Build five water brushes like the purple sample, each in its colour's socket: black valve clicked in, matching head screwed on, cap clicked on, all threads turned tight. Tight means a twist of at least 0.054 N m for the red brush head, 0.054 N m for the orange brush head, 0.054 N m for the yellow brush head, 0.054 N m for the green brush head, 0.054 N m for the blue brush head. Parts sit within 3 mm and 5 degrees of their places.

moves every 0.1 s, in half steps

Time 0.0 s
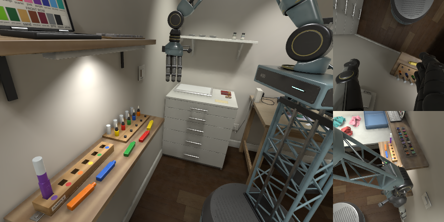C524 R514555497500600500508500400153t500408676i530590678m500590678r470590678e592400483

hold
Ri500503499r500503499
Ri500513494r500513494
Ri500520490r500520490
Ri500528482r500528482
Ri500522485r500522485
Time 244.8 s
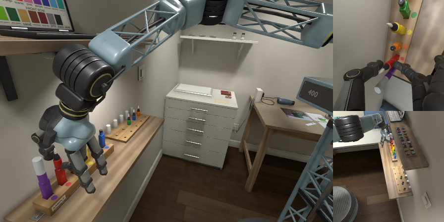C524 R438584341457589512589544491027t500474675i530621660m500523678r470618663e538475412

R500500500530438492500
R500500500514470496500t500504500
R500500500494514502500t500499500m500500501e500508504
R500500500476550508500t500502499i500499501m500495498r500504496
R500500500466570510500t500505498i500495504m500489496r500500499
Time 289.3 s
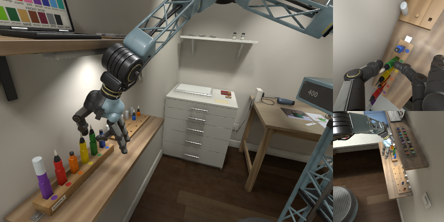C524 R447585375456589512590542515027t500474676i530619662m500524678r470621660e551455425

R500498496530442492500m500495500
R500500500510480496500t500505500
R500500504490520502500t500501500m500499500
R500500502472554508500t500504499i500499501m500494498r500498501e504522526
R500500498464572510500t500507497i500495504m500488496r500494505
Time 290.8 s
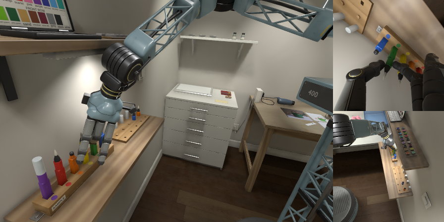C524 R447584375457589512527526407019t500478676i530606672m500520678r470610669e552462431

R500500498522456494500t500498500m500501500r500501499
R500500498532432490500t500498500m500502500
R500500500538424490500t500497500m500503500
R500500502540422490500m500503500
R502498500540420488500
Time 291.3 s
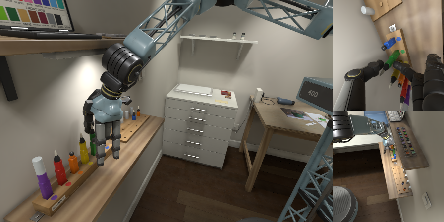C524 R447585375456589512566541438025t500475676i530608670m500523678r470611668e552458427

R502500500538420488500i500508494r500507495
R500500500538420488500t500499500i500507495r500510492e492448444
R500500500538422488500i500513490r500511492e490422410
R498494496538424490500t500502500i500514488m500499500r500509492e492434418
R500496498534432490500t500505500m500496500
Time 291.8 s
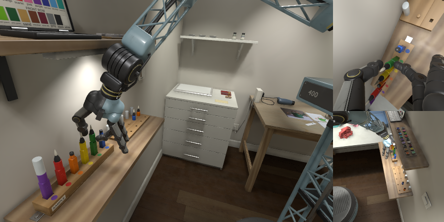C524 R447584374456589512589542518027t500474676i530618663m500524678r470623659e550445413

R502500506526448492500r500502498
R500500504506488498500t500505500m500496500
R500500498486528504500t500504500m500495500
R500500498470560508500t500502499i500504496m500496499
R500500500464574510500t500506498i500502499m500491497r500499500e502516522
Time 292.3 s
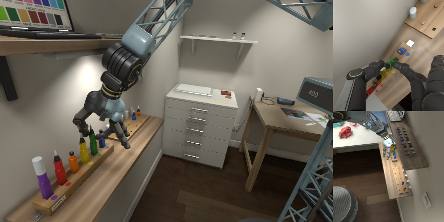C524 R448584375456589512589541519020t500478676i530620661m500521678r470622660e550444412

R500500500462578512500t500509496i500497502m500486494r500495504
R500502500462580512500t500510496i500494505r500492506
R498500500460580512500t500511496i500492506m500485495r500494505
R498500500460580512500i500492506r500496503
R498500502462578512500r500498501
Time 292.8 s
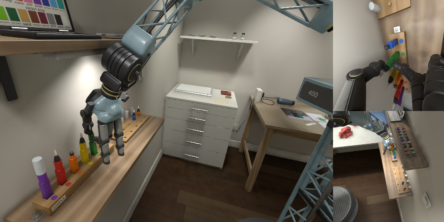C524 R447585375457589512572543445018t500479676i530611668m500520677r470611669e550447416

R500500500462578512500m500486496e502512516
R500500500464572510500t500504499i500502498m500493498r500499500
R500500502468562508500t500499500i500505497m500500499r500502499
R500500502486530504500t500498500m500501499r500501500
R500500498508488500500t500498500m500501500
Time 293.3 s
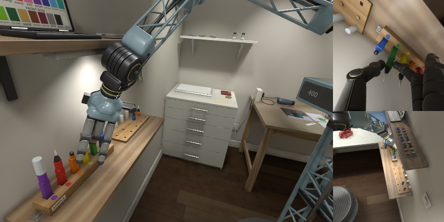C524 R447585375457589512527526407019t500479676i530607671m500521677r470610669e551450419

R500500498526450494500t500498500m500501500r500500501e496476468
R500498500534430490500t500497500m500502500e496468460
R500498500538422488500t500497500m500503500
R500500500538420488500
R502502502538422488500t500497500i500506496m500501500r500506495
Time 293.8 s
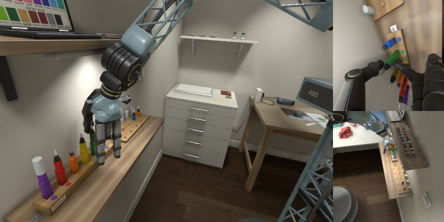C524 R447585375457589512573543447026t500475676i530609670m500524678r470608670e550445413

R500500500538422490500t500498500i500507495
R500498498540420490500i500507495r500513490
R500498498540420490500i500507494r500513490
R502500500538424488500t500503500i500510492m500499501r500515488
R502500500532434490500t500505500m500496501
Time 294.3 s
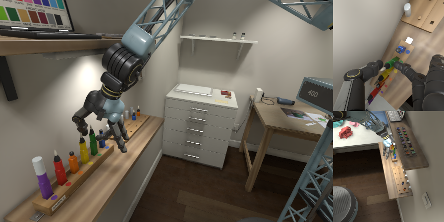C524 R447585374456589513590542514028t500474676i530616664m500524678r470617664e550443411

R500500500524448492500t500505500
R500500500514472496500t500505500m500494500
Rt500502500m500496499
R500500500t500505498i500499500m500491496r500498502
Rt500508496i500495504m500486494r500493506
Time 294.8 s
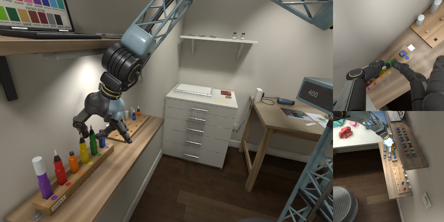C524 R448585374456589513582534546019t500478676i530622659m500520678r470624657e550443410

Rt500509496i500492507m500486494r500490508
Rt500510497i500493505m500486495r500491507
R500498498496506502500t500509497i500495504r500492506
R500500498488524504500i500495503r500492505
R500500500478544508500i500493504r500492505
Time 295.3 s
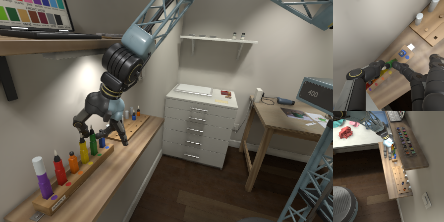C524 R448585375456589513585536539017t500479675i530611668m500519678r470612667e550443410

R500500498468562510500i500495503r500492505
R500500498464572510500i500493504r500492505e502516526
R500500500462576512500i500493504r500492505
R498502502462578512500
R498502500462578512500e502512516
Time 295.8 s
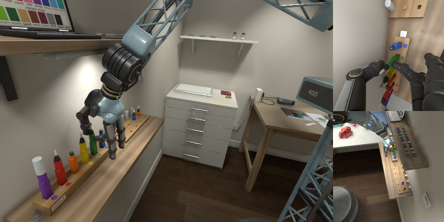C524 R448585375456589512587545479018t500478676i530602673m500519677r470601674e550445414

R498500498460578512500i500497501r500499500
R498502502460580512500
R500500502462580512500t500509497m500488496
R500500500466572512500t500504499i500501500m500494499
R500500500470560510500t500499500m500501500
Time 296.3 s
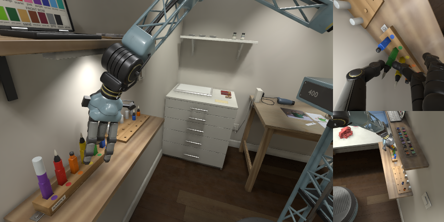C524 R448585374457589513545533417017t500479676i530598675m500519678r470599675e550448417

R500502502488526504500
R500502500508482498500t500498500
R500500498526446492500t500498500m500501500e496480472
R500498500534430490500t500497500m500502500e496472462
R500498500538422490500t500496500m500503500
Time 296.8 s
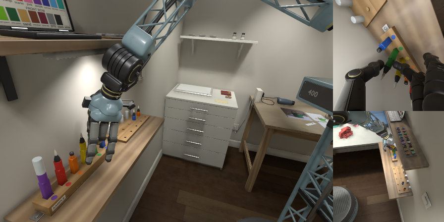C524 R447585374456589512554537424022t500476676i530599675m500522678r470599675e550445413

R500500500540422490500t500497500
R500500500538422490500i500513492r500512493
R500498500538424488500i500519488m500501500r500518489
R502500500538424488500i500519487r500518488
R500500500538424490500i500512491r500514489
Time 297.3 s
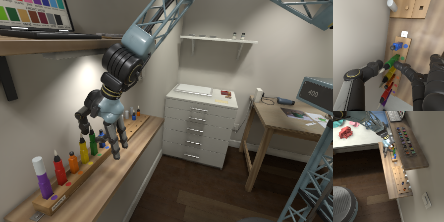C524 R448585374456589512589545490028t500473676i530616664m500524678r470614666e550443410

R500500500536426490500t500502500i500509492m500498500r500510491
R500500500532434490500t500505500m500496500r500507494
R500500500524452492500m500496500
R500500500504492500500t500505500m500496500
R500500500484532506500t500501500m500499500
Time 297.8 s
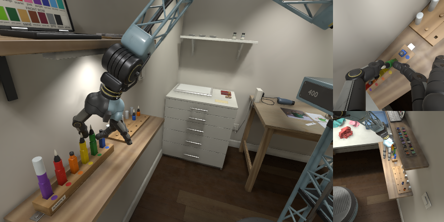C524 R447585374456589512584536540021t500477676i530622660m500521678r470625657e549442409

R502500500470560508500t500504499i500502498m500494498r500497503e502506510
R500500500464572510500t500507497i500498502m500488495r500494505
R500500500462576510500t500509496i500493505m500485494r500493506
R500500500462576512500i500491507r500492506
R500500500462576512500t500510497i500492506r500492506e502514522
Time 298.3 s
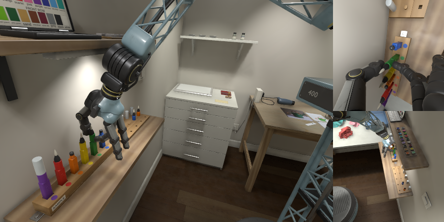C524 R448585374456589512585545474019t500478676i530615665m500520677r470618662e550443411

R498500500462578512500i500492505m500486496r500492506
R498500502462578510500i500492505r500492505e500518522
R498500498462578510500i500493504r500492505
R500500500464574510500t500504499i500500501m500493498r500498501
R500500502468564510500t500499500i500504497m500500499r500505497
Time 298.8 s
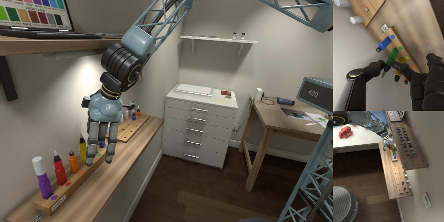C524 R447585374457589512542532415018t500479676i530606671m500519678r470607670e550447415

R500500502484534506500i500505497m500501499
R500500500506490500500t500498500
R500500498524454494500t500498500m500501500e498482474
R500500500534432490500t500498500m500501500e496476464
R500498498538424488500t500497500m500503500
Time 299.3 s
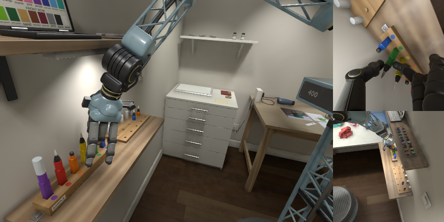C524 R447585374456589513552537423022t500476676i530611668m500521677r470613666e550444412

R500498500538422488500t500498500
R500500502538422490500t500498500i500502498r500502498
R500500500538422490500i500508494m500501501r500507495
R502500498538424490500i500510492r500509493
R502500500536424488500i500510492r500508493
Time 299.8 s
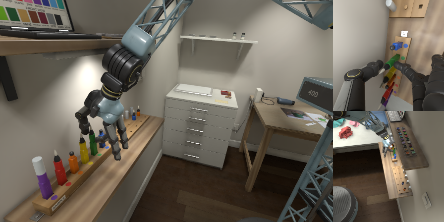C524 R447585374456589512588546488027t500474676i530617663m500524678r470618662e550442409

R502500500536424488500t500502500i500508493r500506495
R500500500534432490500t500505500i500505496m500496500
R500500498528446492500m500495500
R500500500508484498500t500505500
R500498502488526504500t500501500m500499500
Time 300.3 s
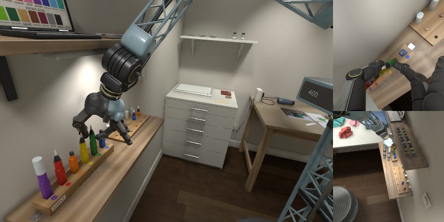C524 R448585374456589512584536541021t500478676i530625657m500521678r470625657e549442408

R500500502472556508500t500503499i500499501m500495498r500499501
R500500498464570510500t500507497i500496504m500489496r500494505
R500500500462576512500t500510496i500491507m500485494r500493506e502506510
R500500500462578512500i500491507r500493506
R498500500462576510500i500492506m500485495r500492506
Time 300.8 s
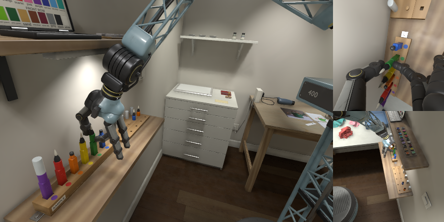C524 R448585374456589512586546477019t500478676i530617663m500520677r470619662e550443409

R498500500462576510500i500492506r500492506
R500500500462578512500i500492505r500492506
R500500500462580512500i500492505r500492505
R498498500464576512500t500506498i500497502m500492497r500497502
R498498502468566510500t500501500i500504498m500499500r500503498
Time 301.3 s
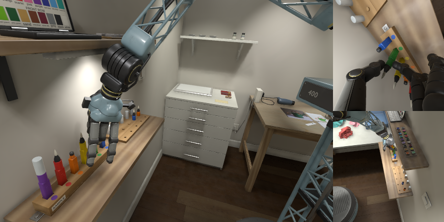C524 R447585374456589512544533416018t500479675i530607670m500520677r470607670e550444410

R500500502480540506500t500499500i500506497m500501500r500506496
R502500500500498500500t500498500m500501500
R500500500520460494500t500498500m500501500
R500500500532436492500t500498500m500502500
R500500500538424490500t500497500i500500499m500503500
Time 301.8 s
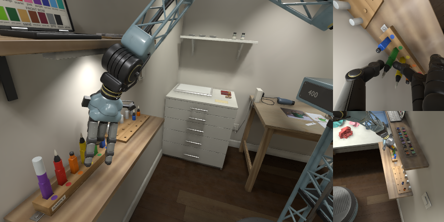C524 R447585374456589512544533417021t500477676i530613667m500521678r470613667e550443410

R502500500538422488500i500501499e500498498
R500500498538422488500i500500499
R500500500538424490500t500498500i500506495r500506496
R500500500538424490500i500508494r500508493
R502500500538424490500i500510493r500509493
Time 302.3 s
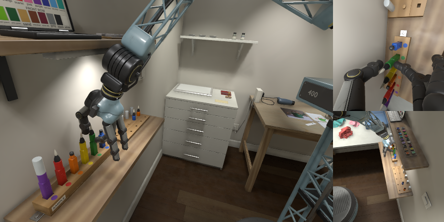C524 R447585375456589512588546484027t500474676i530617663m500524678r470617663e550442409

R500500500536424488500t500501500i500508494r500508493
R500500500534430490500t500505500m500497501
R500498500530440492500m500496501
R502500498512474496500t500505500m500496500
R500500500492518502500t500504500m500495500
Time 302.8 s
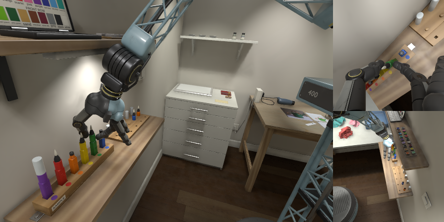C524 R448585374456589512584536541021t500477676i530624657m500522679r470622659e549442408

R500500502474552508500t500503499i500499500m500494498r500502498e500504508
R500500500466570510500t500506498i500496503m500489496r500499501
R500500500462576510500t500509496i500493506m500485494r500494504
R498500498462576512500i500492506r500492506
R498500500462576512500t500511496i500492506m500485495r500492506
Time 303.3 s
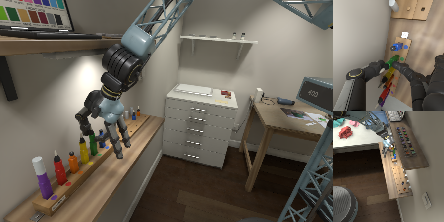C524 R448585374456589512587545480019t500478676i530618662m500520678r470616664e549443409

R500500500462576512500i500492506r500492505
R500500500462578512500i500492505r500492505
R500500500462578512500i500492505r500492505
R498500500462576510500t500507498i500496503m500490497r500496503
R498500502466568510500t500502499i500503498m500497499r500502499e500510512
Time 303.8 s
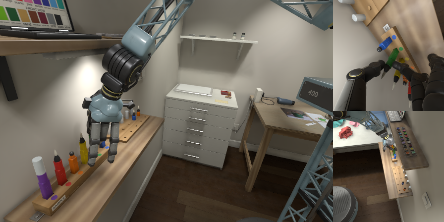C524 R448585374456589512546534418017t500479676i530607670m500520678r470606671e550443410

R500500502476550508500t500499500i500505497m500501500r500505497
R500500500496508502500t500498500
R500498500516468496500t500498500i500503498m500501500
R500498500532438490500t500498500m500501500
R502500500538426490500t500496500m500503500
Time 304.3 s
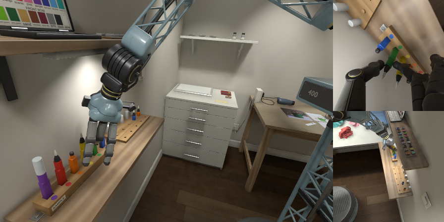C524 R447585374456589512541532415021t500477676i530612667m500522678r470610668e550444411

R500500500538422488500t500496500m500503500
R500500500538422488500t500498500
R500500500538422490500t500499500i500505496m500501500r500506495
R502500498538422490500i500508494r500510492
R502500498538424490500i500509493r500511491
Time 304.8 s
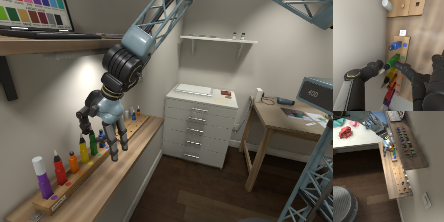C524 R447585375456589512585546474028t500474676i530615665m500524678r470613666e549442409

R500500500538424488500i500507494r500509493
R500500500534428490500t500504500i500505496m500496500r500506495
R500500502530438492500t500505500m500495500
R502500502522456494500t500505500m500495500
R500500500t500502500m500498500
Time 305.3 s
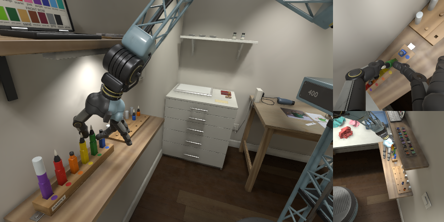C524 R448585374456589512583535544021t500477676i530625657m500521678r470624657e549441407

Rt500503499i500498501m500494498r500499501
R500500500500500500500t500506498i500495504m500489496r500495505
Rt500509496i500493506m500485494r500493506
Ri500492506r500492506
R500498500498504500500t500510497i500492506m500486495r500492506e500504508
